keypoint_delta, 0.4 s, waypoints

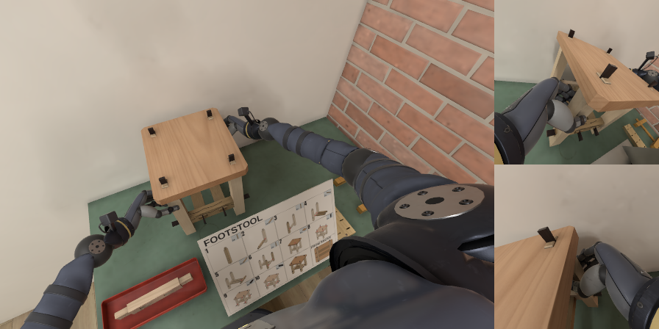R -113 606 604, -80 58 -15, -18 0 98, 31, tips 14 24 124, 20 69 126, 3 71 125, -13 68 121, -28 67 109. L -218 607 334, 83 43 35, 38 0 -92, 30, tips 15 -23 124, 20 -68 125, 3 -68 125, -13 -68 122, -28 -64 109. Base. Head -32 52. Camera 833, 0 79 61, 100 0 0

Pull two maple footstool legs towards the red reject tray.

R502495498496500515502500485t507532488i500480493m500491497r501496499l500500500 L500497497494499514505499487t507465487i501520494m501511497r501504499 B500500514
